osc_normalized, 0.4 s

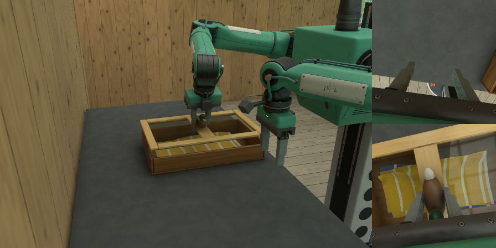R 566 -11 115, 0 -30 -95, -100 1 0, 35. L 466 291 132, -1 0 -100, -1 -100 0, 70. Base. Camera 861 939 522, -23 -89 -39, -97 26 -2

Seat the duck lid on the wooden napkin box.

[-0.009, 0.014, -0.027, 0.037, 0.025, -0.021, 1.00, 0.001, -0.002, 0.000, 0.000, 0.000, 0.000, -0.28, 0.000, 0.000, 0.000]
